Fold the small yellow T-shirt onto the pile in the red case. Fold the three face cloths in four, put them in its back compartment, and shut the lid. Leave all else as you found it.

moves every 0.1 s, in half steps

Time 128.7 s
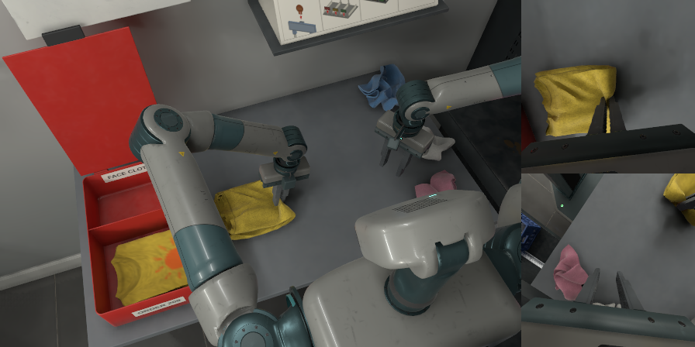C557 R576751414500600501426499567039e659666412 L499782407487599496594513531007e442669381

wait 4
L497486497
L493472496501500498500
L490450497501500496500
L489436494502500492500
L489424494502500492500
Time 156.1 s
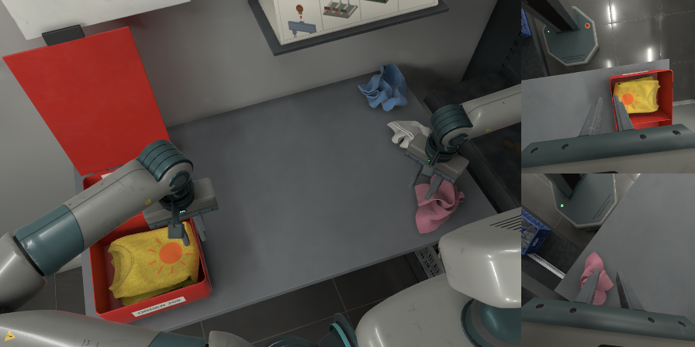C557 R592752396500600501426500567039e671655398 L456712346500600500405500469024e401638281

Le501486504
hold
hold
hold
R503500497500508500500
R508502494500518500500
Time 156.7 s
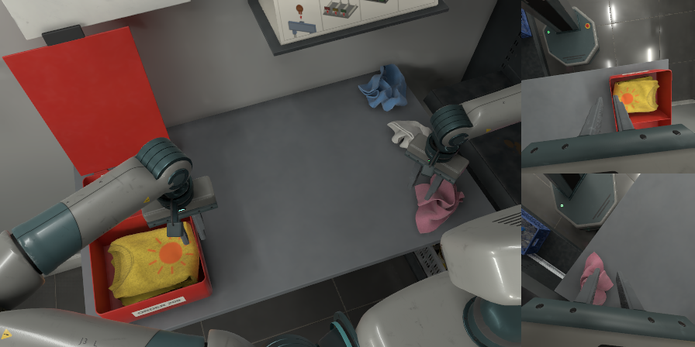C557 R591752396500600501426500567039e671654398 L455711346500600500405500469024e401637281

R512506489500530500500
R515508486500538500500
R514512483500542500500
R514514483500544500500
R513516485500544500500
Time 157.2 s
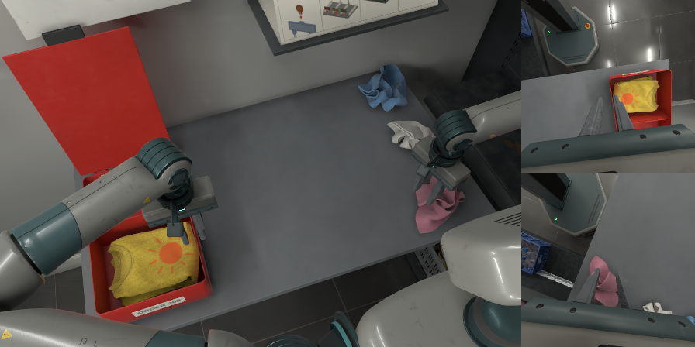C557 R594754393500600500447500585039e674657397 L455711346500600500405500469024e401637281

R513516485500544500500e510514495
R513516485499544502500e508514494
R511518485499544502500e508512494
R511518485500544500500e510518495
R509520484500544500500e508520496
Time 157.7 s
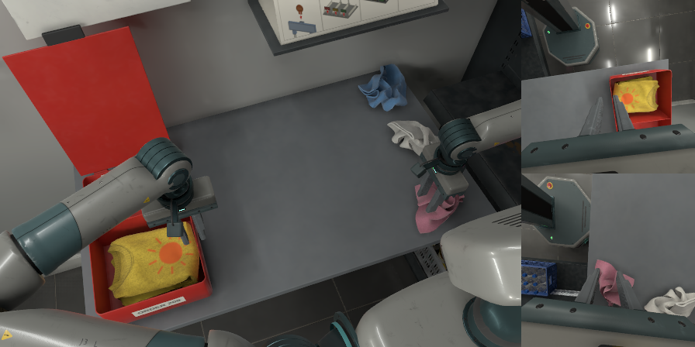C557 R596758390500600500477500597039e676661396 L455711346500600500405500469024e401637281

R509520486500544500500
R509522486500544500500
R509522486502544501500
R509524486504544499500
R506526487504544499500
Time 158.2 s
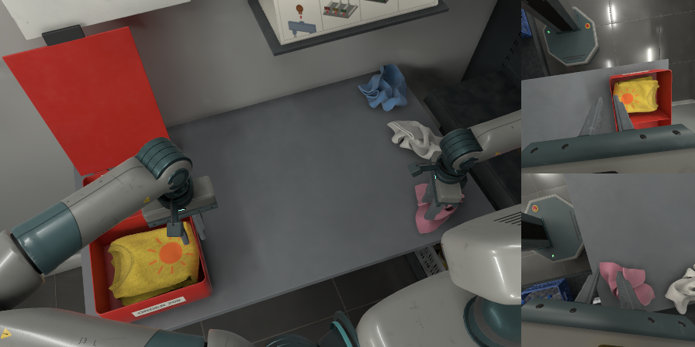C557 R598763388500600501510499599039e677666395 L455711346500600500405500469024e401636281

R506528487504544499500
R504530487504546499500e493528502
R504532487504544499500e491526503
R504532489505544497500
R504532489504542499500
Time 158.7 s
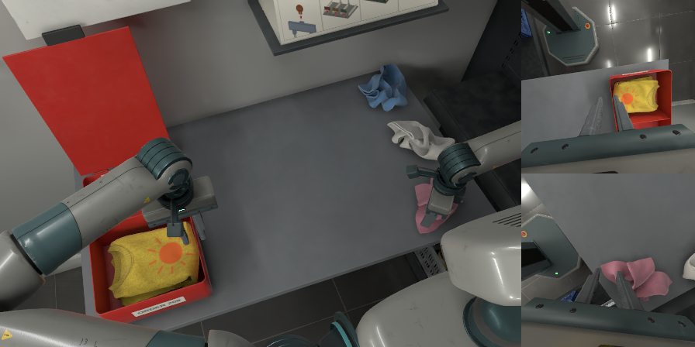C557 R599769386502600503539496592039e676672395 L455711346500600500405500469024e401637281

R504528489504536499500
R503522490503528499500
R502512494
hold
R500500500502502501500
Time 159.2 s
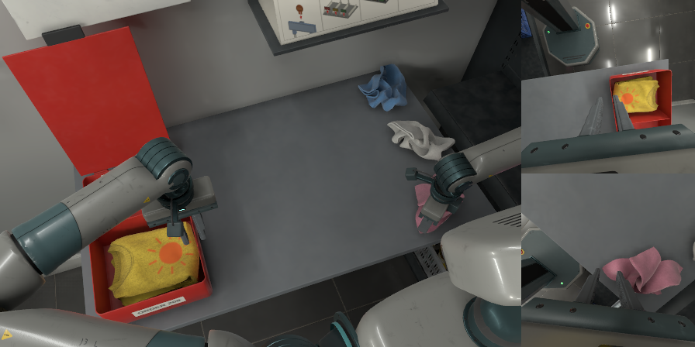C557 R599774384504600505558494581039e675677395 L455711346500600500405500469024e401637281

hold
hold
R503504499
R501512496
R501522496
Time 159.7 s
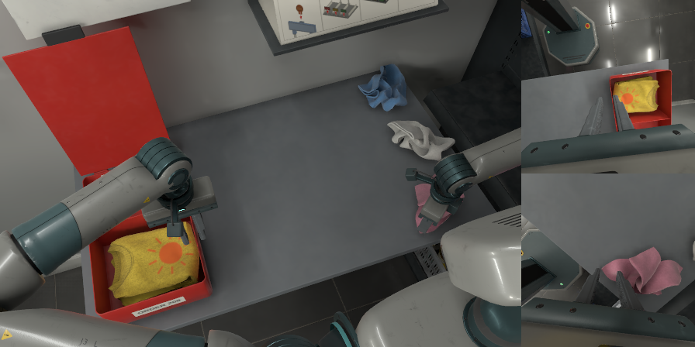C557 R599775384503600505559494581039e675677394 L455711346500600500405500469024e401637281

R499530496
R499534497
R499532497
R499526497
R499520497e488508505
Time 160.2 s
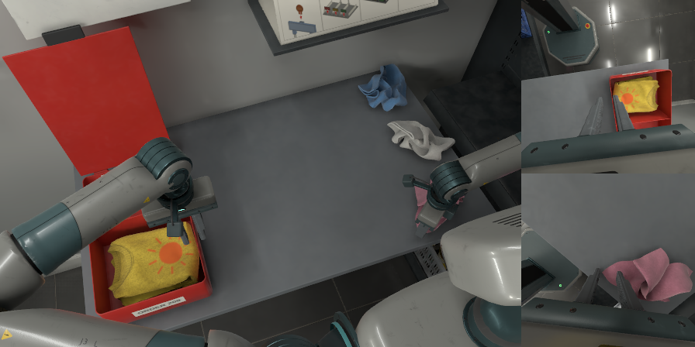C557 R599781384504600505559494581039e674682394 L455711346500600500405500469024e401637281

R501512498
hold
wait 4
R500502500
hold
R500504500
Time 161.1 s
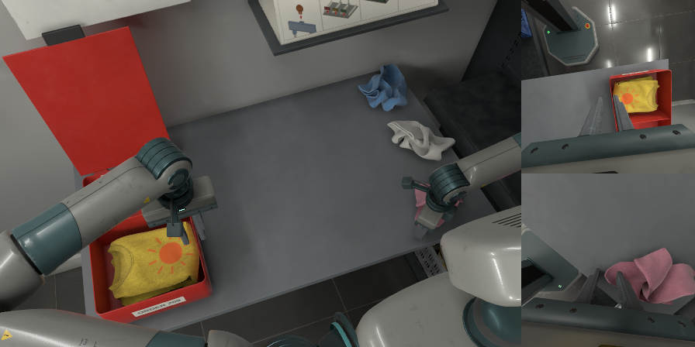C557 R599783383504600505559494581039e673682395 L455711346500600500405500469024e401637281

hold
hold
R500504500
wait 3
R502504501499500502496
hold
R504502501499500502494
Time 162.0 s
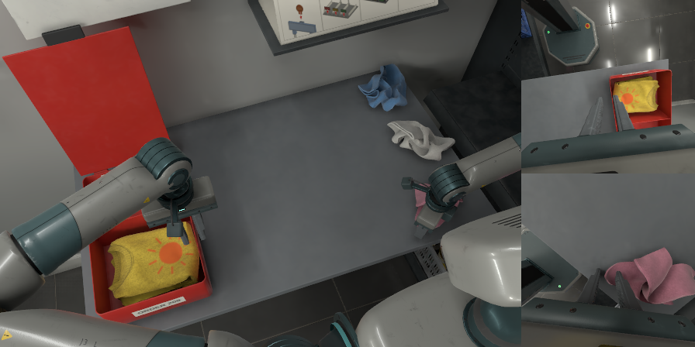C557 R599784384504600505559493581035e673682395 L455711346500600500405500469024e401637281

R503504503
R504504501498500499494
R503504503
R504504501499498502493
R503504503499498502500
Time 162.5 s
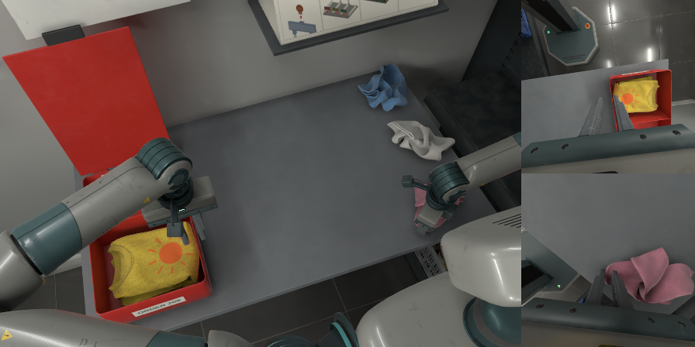C557 R600784385504600505559493581017e673682395 L455711346500600500405500469024e401637281

R504504501499500502495
hold
R504506501500500500494
R507504504500500500494
R505506504
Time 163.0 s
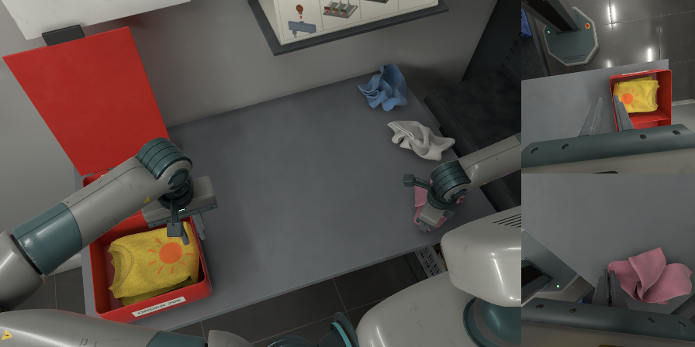C557 R600783386504600506559493581004e674681394 L455711346500600500405500469024e401637281

hold
R504504501
hold
hold
R502500501
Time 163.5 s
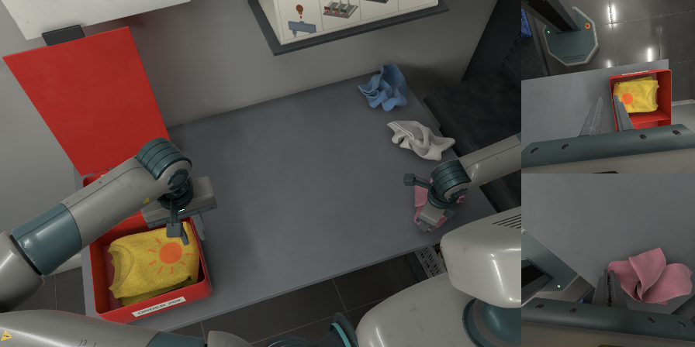C557 R600783386503600505559494581004e675681394 L455711346500600500405500469024e401637281

hold
hold
hold
R501498498500500500500
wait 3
R503500499500500500506
hold
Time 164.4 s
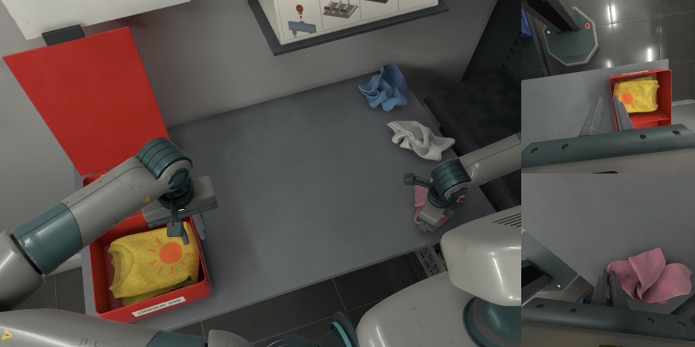C557 R600783386503600505559494581010e675681394 L455711346500600500405500469024e401637281

hold
R501500498500500500497
hold
hold
R501500498500500500505
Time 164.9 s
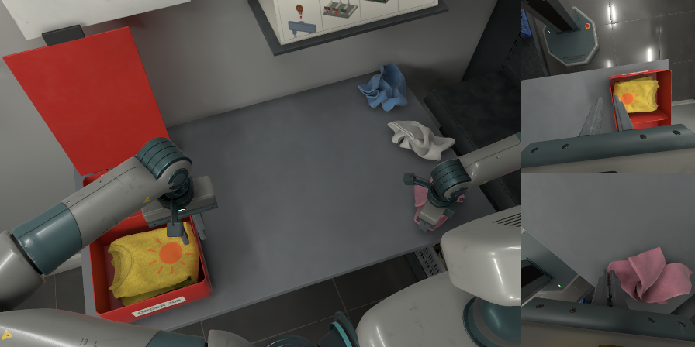C557 R600783386504600505559494581005e675681394 L455711346500600500405500469024e401637281

hold
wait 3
R504500499
R504502499
hold
hold
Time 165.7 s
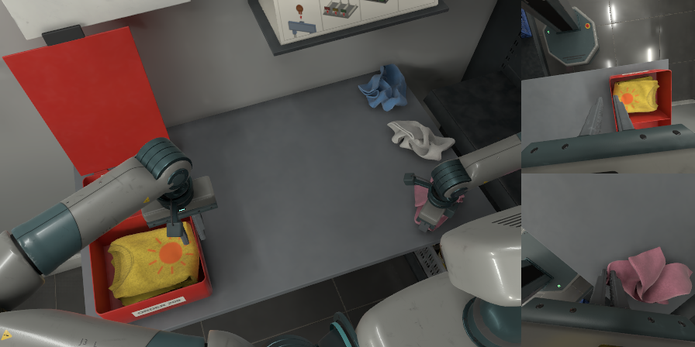C557 R601783386503600505559494581009e675681394 L455711346500600500405500469024e401637281

R503500499500500500491
hold
hold
hold
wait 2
R506486502499496502500 L504498501501494496500
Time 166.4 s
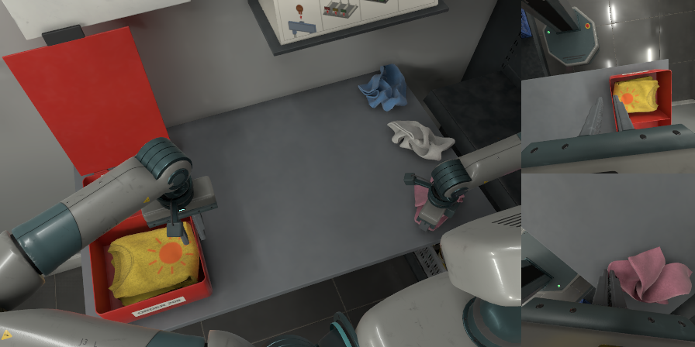C557 R601783386503600505559494581003e675681394 L455711346500600500405500469024e401637281

R508470507497494501500 L504498506502486492503
R509442511497490503500 L506500513502478488500
R506420513495488503500 L507502517502472486500
R502406513494486504500e523438493 L508504521504468482503
R502402513492486504500e523434493 L509504524504466482504
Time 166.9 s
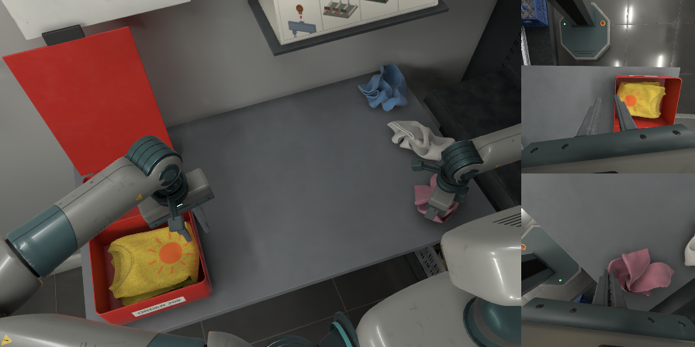C557 R602771388501600503553497585003e680673392 L457711349508600502411508454030e401639280

R500402515495482503500e516436495 L510504526502466480500
R500400515497480501500e512438495 L513506525501468477500
R496400518498476499500 L514508528500468475500
R496400520498476499500 L515510530500468475503
R495400522498474499500 L517510533497466476500
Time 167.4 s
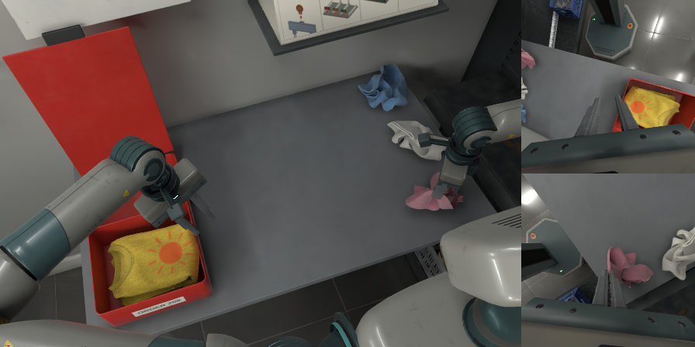C557 R601748393500600500538500592003e684660390 L459713356525597506430523433034e400642278

R495400522500474500500 L519512533497466476500
R493404523501474498500 L521514534499468477500e498510506
R491406522501476498500 L522514535500468475500e499508504
R486412523501476498500 L522514535498468474500e499510508
R482414522500476500500 L524516537495468471503
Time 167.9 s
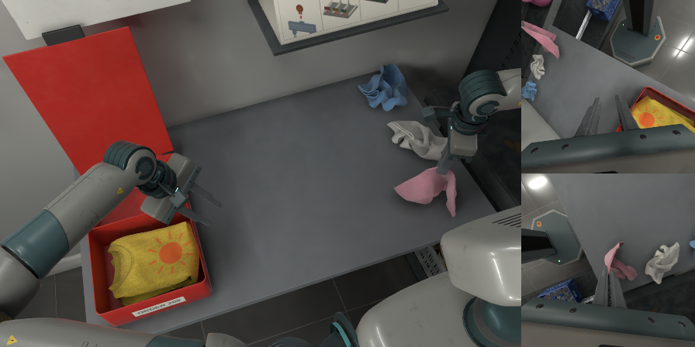C557 R600730397500600500523500597003e683649390 L463716363539592511451531419034e400645279

R476416522500476500500 L526516538491472470500
R469416519500478500500e468452515 L528518538491472468500
R460416519500478500500 L529518539490472467500
R455418517500478500500 L531520540490472467500
R447422514500476500500 L533520542490474467500
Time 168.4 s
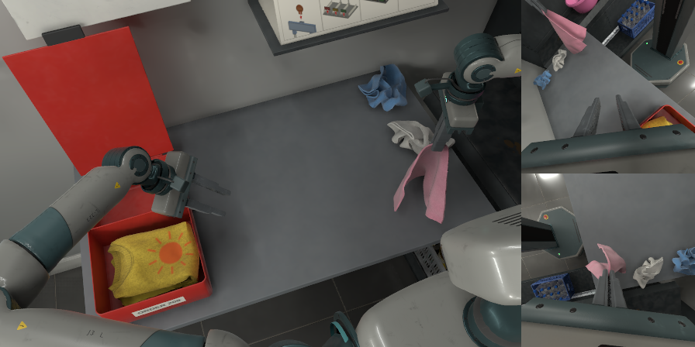C557 R591710402500600500504500600003e677640393 L470721373558580515479532408037e400649284

R443428515500476500500 L535522541491474468503
R441438514500476500500 L540522540491472468500
R439446514500478500500 L541524536490472467500
R437458513500478500500e433470525 L543524535490474467500
R432468514500480500500 L548524534488478465500
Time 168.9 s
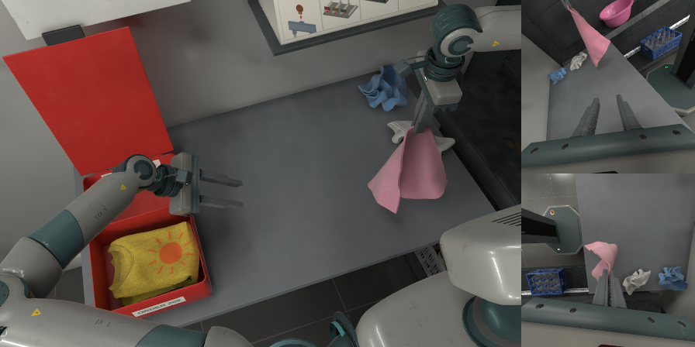C557 R579699406500600500489500599003e664632398 L477726380571567521503527404040e400656289

R429476513500482500500 L551524531488480465500
R421482510502484501500 L553528532487482462500
R413484508501484503500 L557528531487484462500
R408486504501484503500 L559530532486486460500e516570541
R403488502501484503500 L563532533485486462500e519572540
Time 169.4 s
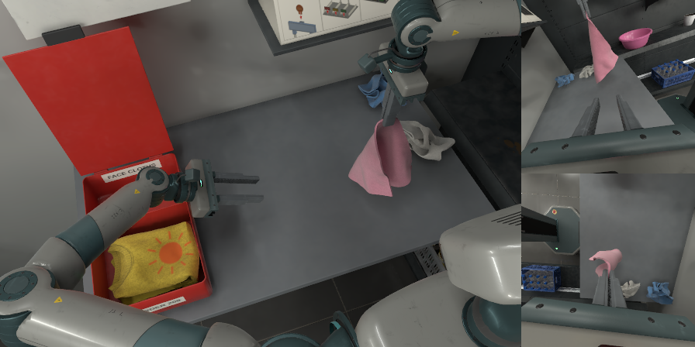C557 R560695408500600500476500597003e647629404 L489732388585546525522512403040e402668297

R401490502502486501500 L561532532487486462500e523576541
R413494501500488500500 L554526528489486469500
R435496500500492500500 L539520521493490477500
R465498499 L525510512496494486500
R486498498501498503500
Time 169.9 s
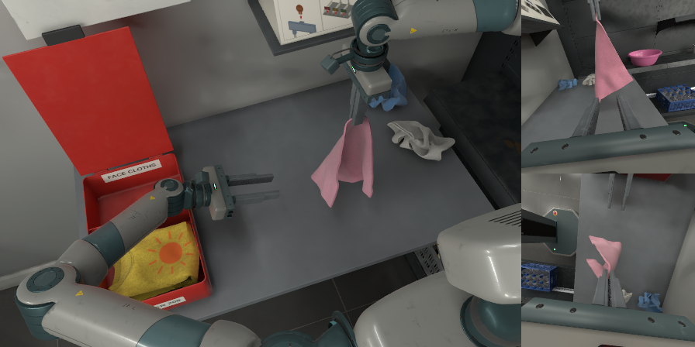C557 R544694409501600500469500595003e630627406 L498738394591531529530500405040e406681303

R499498497501498503500
L503498497500498500500
hold
L501498498
hold
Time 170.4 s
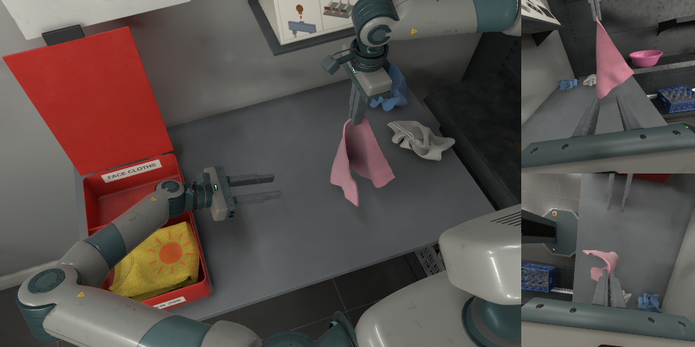C557 R544694409500600500469500595003e629628406 L498738394590531530531500405040e406682303

hold
hold
hold
hold
hold
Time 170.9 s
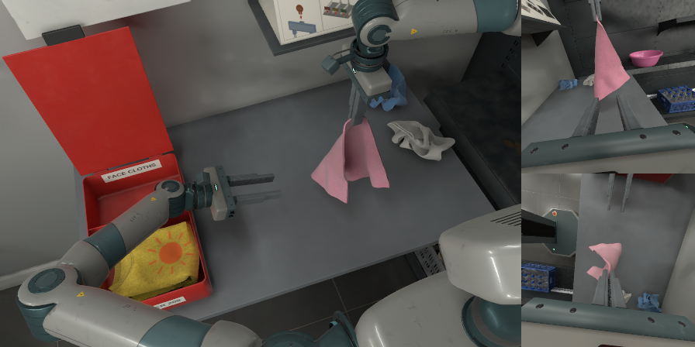C557 R544694409500600500469500595003e629628406 L498738394590531530531500405040e406682303

hold
hold
hold
hold
hold
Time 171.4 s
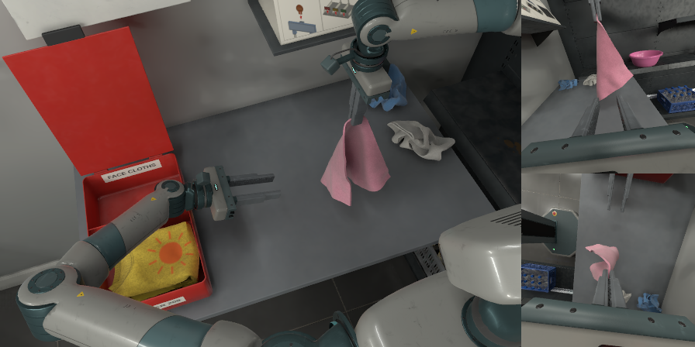C557 R544694409500600500469500595003e629628406 L498738394590531530531500405040e406682303

hold
hold
hold
hold
hold
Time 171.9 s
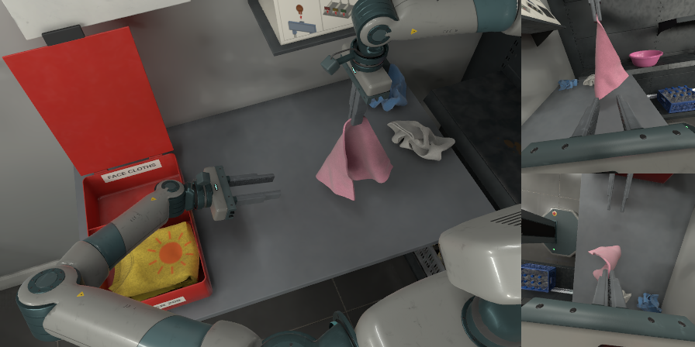C557 R544694409500600500469500595003e629628406 L498738394590531530531500405040e406682303

hold
hold
hold
hold
hold
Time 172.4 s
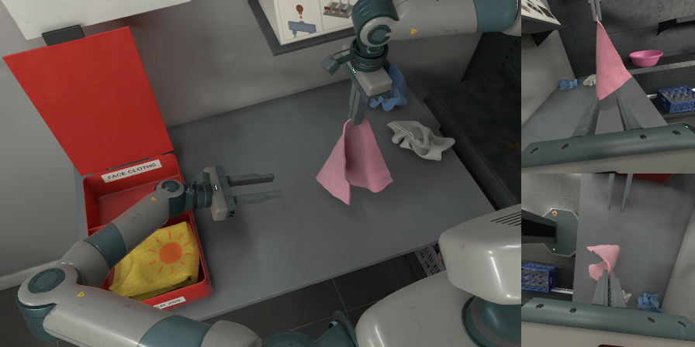C557 R544694409500600500469500595003e629628406 L498738394590531530531500405040e406682303

hold
hold
hold
hold
hold
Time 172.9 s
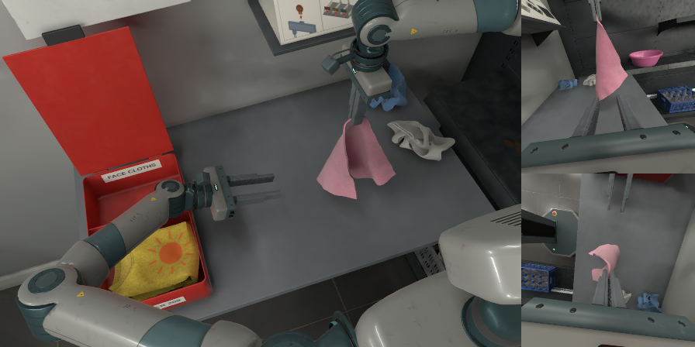C557 R544694409500600500469500595003e629628406 L498738394590531530531500405040e406682303

hold
hold
hold
hold
hold
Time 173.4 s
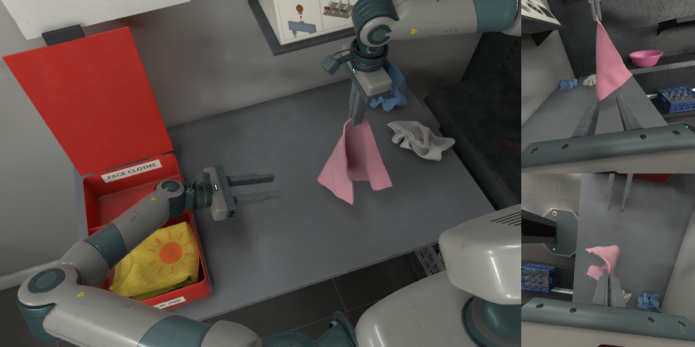C557 R544694409500600500469500595003e629628406 L498738394590531530531500405040e406682303

hold
hold
hold
hold
hold
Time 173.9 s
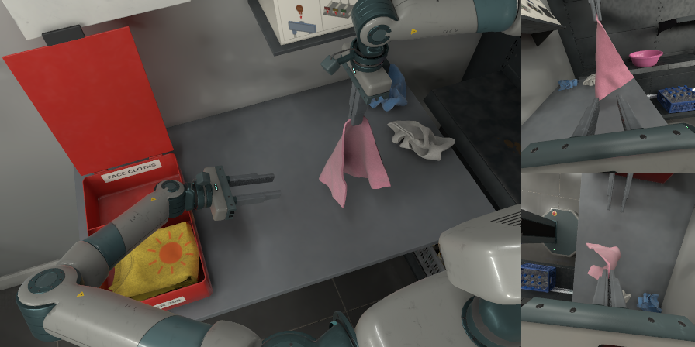C557 R544694409500600500469500595003e629628406 L498738394590531530531500405040e406682303

hold
hold
hold
hold
hold
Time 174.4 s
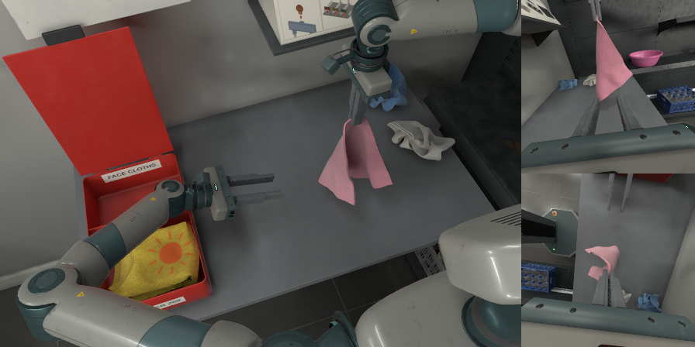C557 R544694409500600500469500595003e629628406 L498738394590531530531500405040e406682303

hold
hold
hold
hold
hold
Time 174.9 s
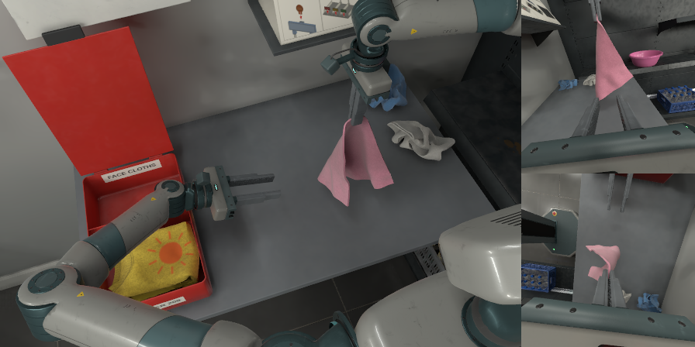C557 R544694409500600500469500595003e629628406 L498738394590531530531500405040e406682303

hold
hold
hold
hold
hold
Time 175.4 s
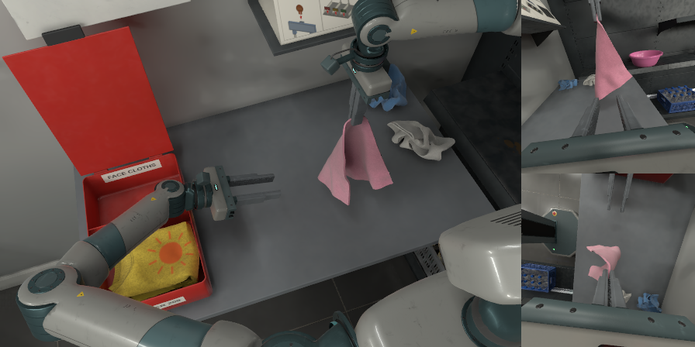C557 R544694409500600500469500595003e629628406 L498738394590531530531500405040e406682303

hold
R503498499500504500500
R503498499500510500500 L505498497500496500500
R503498499500516500500e499492497 L508498496500494500500
R503498497500522500500 L510500495501492498500
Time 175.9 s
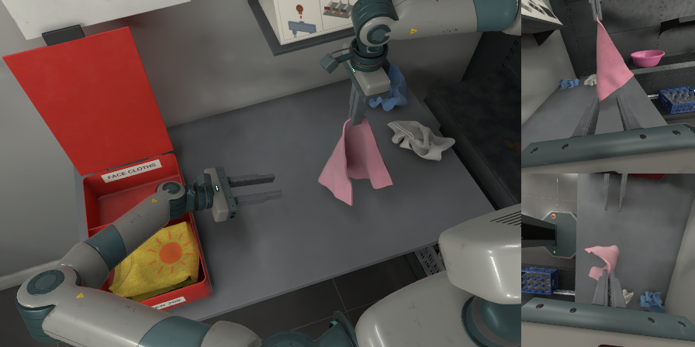C557 R544694409500600500475500597003e629627406 L499738394590531532533500406040e406682302

R503498497500526500500 L510498495501492498500
R503498497500528500500 L509498497501490498500
R503498499500528500500 L508498496503490499500
R503498499500528500500 L509500497503490499500
R503498499500528500500 L510500495500490500500
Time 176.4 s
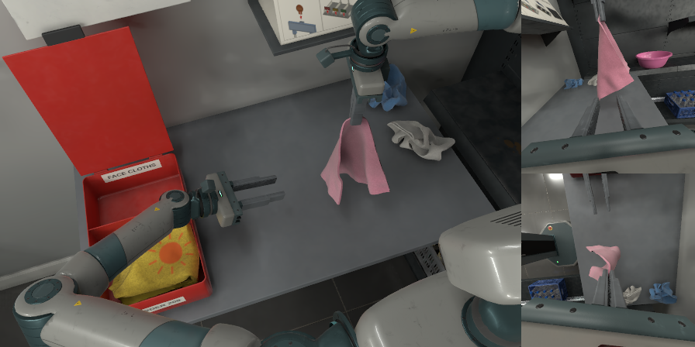C557 R544694409500600500495500600003e629625406 L501738393588529538540500408040e405684299

R503498499500528500500 L509498497500492500500
R504498499500528500500 L510498495500492500500
R504498499500528500500 L510500495501492498500
R504498499502528501500 L510500495501490498500
R503498499502528501500 L508500494501490498500
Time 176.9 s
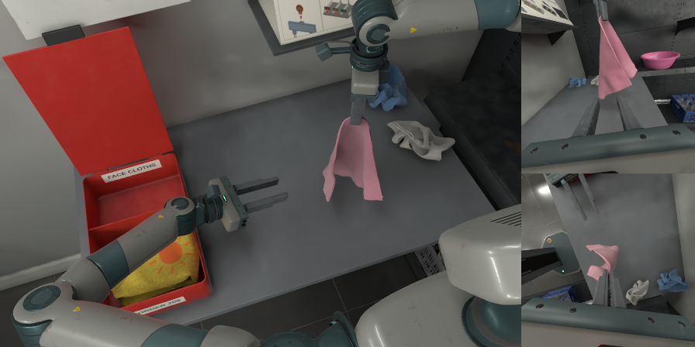C557 R544694409500600500516500599003e629624405 L502738392585529544546500411040e405685296

R503498499500526500500 L508498496503490499500
R503498499500526500500 L508498496503490499500
R503498499500528500500 L509500497503490499500
R503498499500528500500 L510498495501490498500
R503498497499528502500 L510500495501490498500
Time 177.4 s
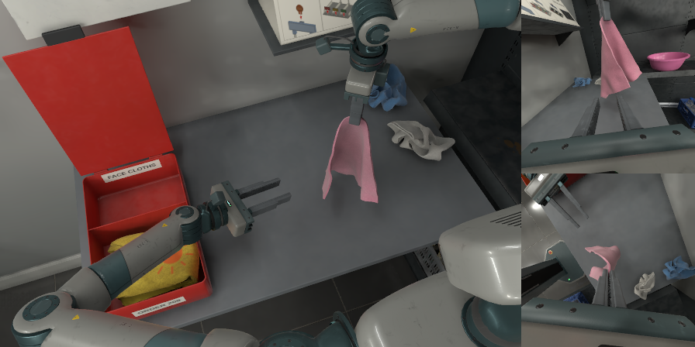C557 R544694409501600500533500594003e629623405 L503739392582527550552500414040e404687293

R503498497499528502500 L510498495500492500503
R503498497500528500500 L509500497500492500500
R503498499500528500500e495490496 L509498497501492498500
R503498499500528500500 L508498496501490498500
R503498499500528500500 L508498494503490499500
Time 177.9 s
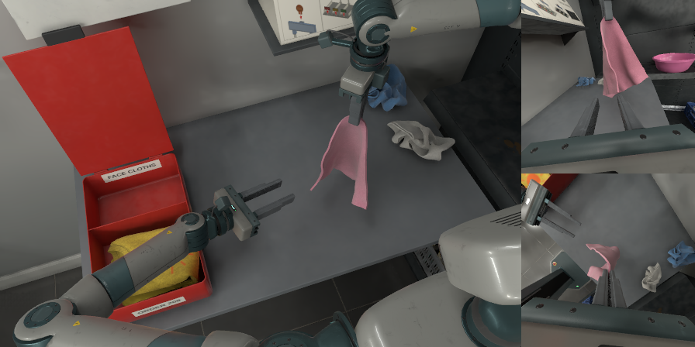C557 R544694409500600500552500586003e629621404 L505739391579526555557500418043e405690290

R503498499500528500500 L508498494503490499500
R503498499500526500500 L508500494503490499500
R503498499502526501500 L508500496501490498500
R503498499502528501500 L509500497501490498500
R503498499500528500500 L509500497500490500500
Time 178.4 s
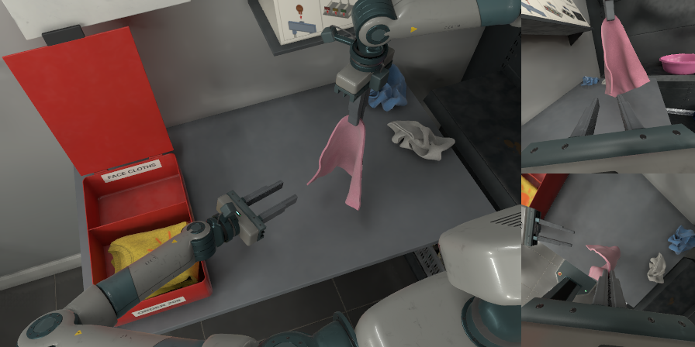C557 R544694409500600500569500572003e629620404 L506739390575525562564500423043e405694287

R503498499500528500500 L510498495500492500500
R503498499500522500500 L508498494500494500500
R503498497500516500500 L505498497501494498500
R503498497500510500500 L505498497
hold
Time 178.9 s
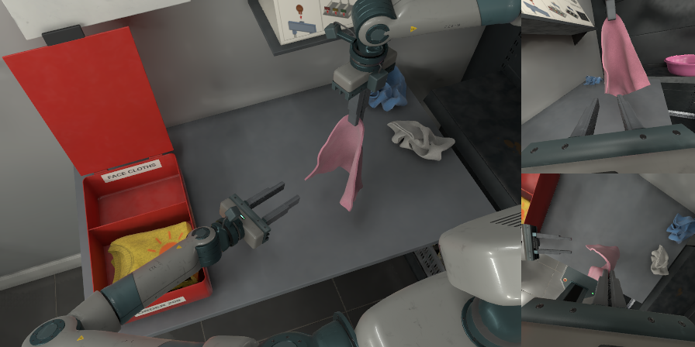C557 R544694409500600500578500562003e629619403 L507739390572524565567500426043e406697285

hold
hold
hold
hold
hold
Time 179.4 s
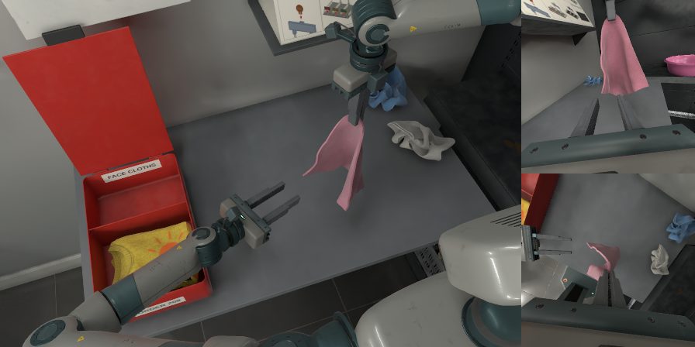C557 R544694409500600500579500562003e629619403 L508739390572524565567500426043e406697285

hold
hold
hold
hold
hold
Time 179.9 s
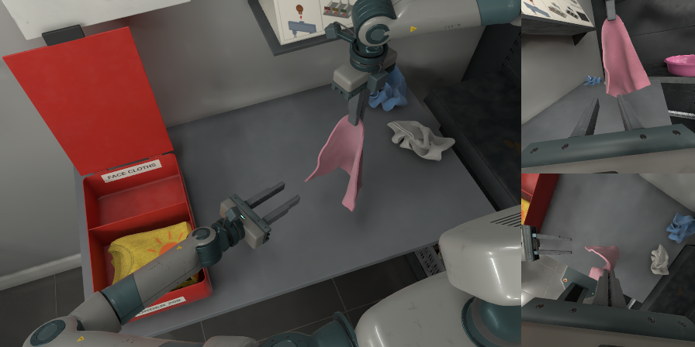C557 R544694409500600500579500562003e629619403 L507739390572524565567500426043e406697285

hold
hold
hold
hold
hold
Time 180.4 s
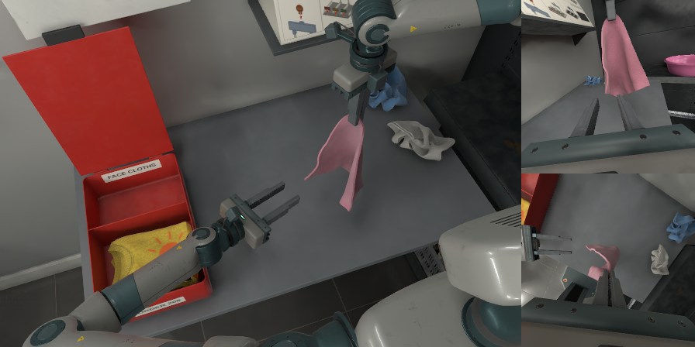C557 R544694409500600500579500562003e629619403 L507739390572524565567500426043e406697285

hold
hold
hold
hold
hold
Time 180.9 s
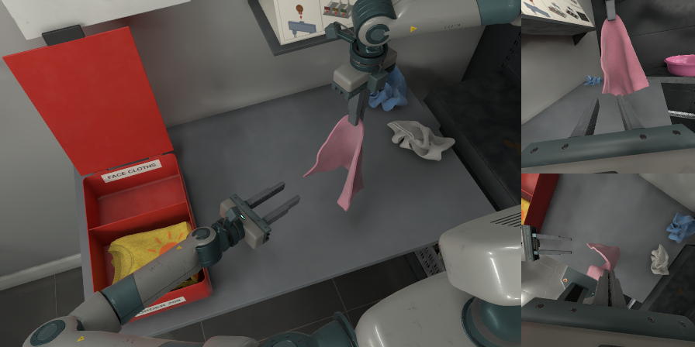C557 R544694409500600500579500562003e629619403 L507739390572524565567500426043e406697285

L504498508502502501500
L509498518503504499500
L514498530503508499500
R504498499 L519498538503510497497
L523498539503510497500
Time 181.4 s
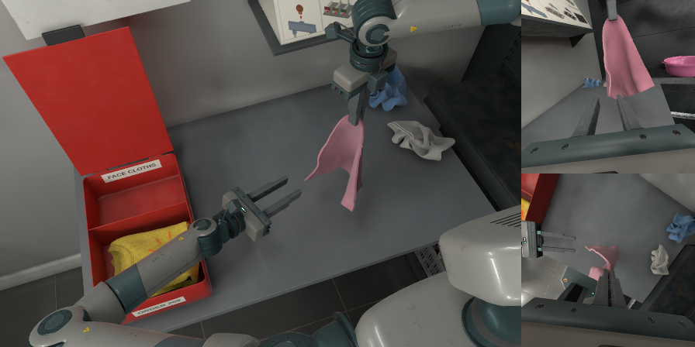C557 R544694409500600500579500562003e629619403 L509739395575522562563500423040e407698290

L526502538503510497500
L529500535503508497500
L532502531503508497495
L535502528
L538504527501502498496
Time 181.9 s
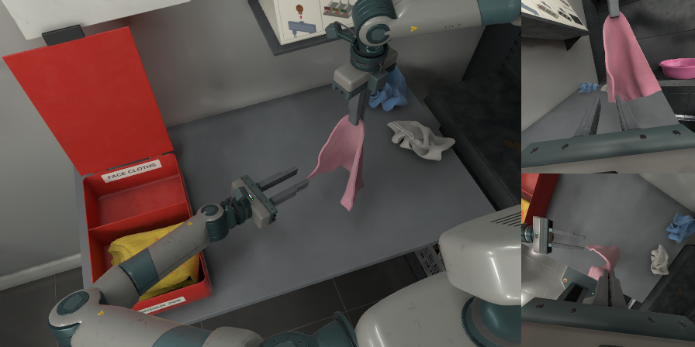C557 R544694409500600500579500562003e629619403 L516740402579519558559500419031e411702299

L540506526500500500500
L538508525
L534506519
L525506514
L517502507
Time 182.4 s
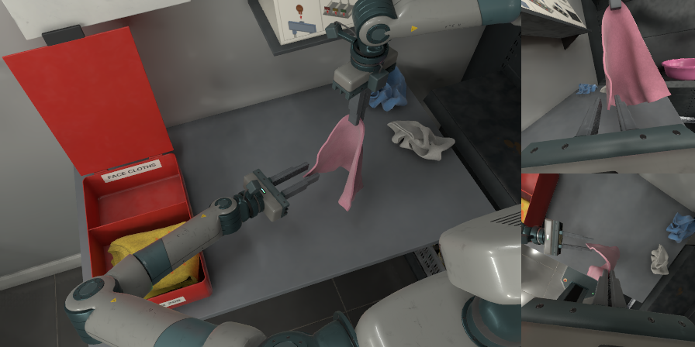C557 R544694409500600500579500562003e629619403 L523742407579519558559500419031e415705306

hold
hold
hold
hold
hold
